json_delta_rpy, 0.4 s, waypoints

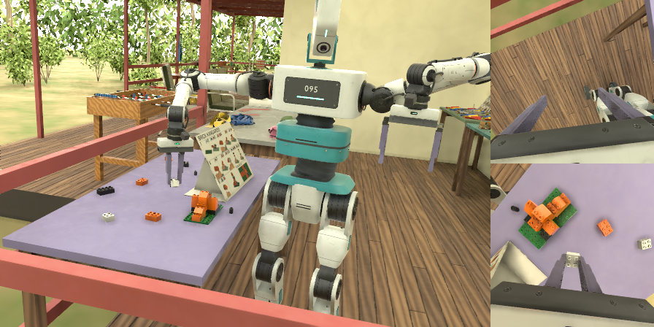R 331 -450 112, 1 -1 -100, 75 -66 1, 30. L 329 362 326, 0 0 -100, 0 -100 0, 128. Base. Camera 1623 412 618, -88 -39 -26, -42 91 7

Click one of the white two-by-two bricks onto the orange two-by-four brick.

{"right": {"position": {"x": -27.6, "y": 100.8, "z": 16.9}, "rotation": {"roll": 0.5, "pitch": 0.3, "yaw": -31.1}, "grip": 0.00}, "left": {"position": {"x": 0.2, "y": 0.0, "z": -0.1}}}
